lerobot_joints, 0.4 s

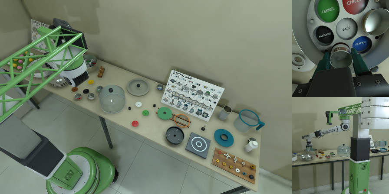R joints -79 76 96 57 -81 -77 27, 739 435 884, 0 0 -100, -11 -99 0, 53. Torso joints 485. Base. Camera -126 -640 1977, 57 24 -79, 43 -90 4
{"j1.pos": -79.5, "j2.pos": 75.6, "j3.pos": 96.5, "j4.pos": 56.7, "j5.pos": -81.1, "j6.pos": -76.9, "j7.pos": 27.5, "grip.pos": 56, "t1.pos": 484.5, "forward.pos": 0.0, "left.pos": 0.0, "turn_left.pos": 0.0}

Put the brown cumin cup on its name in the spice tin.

{"j1.pos": -79.0, "j2.pos": 74.9, "j3.pos": 97.3, "j4.pos": 54.8, "j5.pos": -82.1, "j6.pos": -75.5, "j7.pos": 29.3, "grip.pos": 42, "t1.pos": 486.0, "forward.pos": 0.3, "left.pos": 0.1, "turn_left.pos": 0.0}
